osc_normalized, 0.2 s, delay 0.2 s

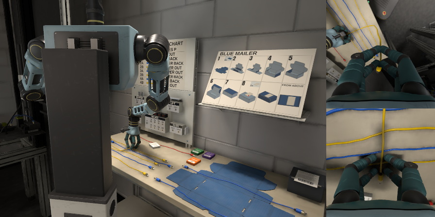R 427 -33 17, -8 6 -100, 63 78 0, 15, tips 19 -16 131, 19 15 131, -19 15 131, -19 -15 131. L 314 163 284, 0 0 -100, -49 87 0, 0, tips 19 5 131, 19 -5 132, -19 -9 131, -19 3 128. Base. Camera -741 -359 520, 97 11 -21, 12 -99 2

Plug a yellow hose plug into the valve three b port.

[0.001, 0.000, -0.009, 0.000, -0.004, -0.012, 0.89, 0.000, 0.025, -0.006, 0.000, -0.035, -0.011, 0.000, -0.031, -0.016, 0.000, 0.039, -0.012, 0.000, 0.000, 0.000, 0.000, 0.000, 0.000, 1.00, 0.000, 0.000, 0.000, 0.000, 0.000, 0.000, 0.000, 0.000, 0.000, 0.000, 0.000, 0.000, 0.000, 0.000, 0.000]
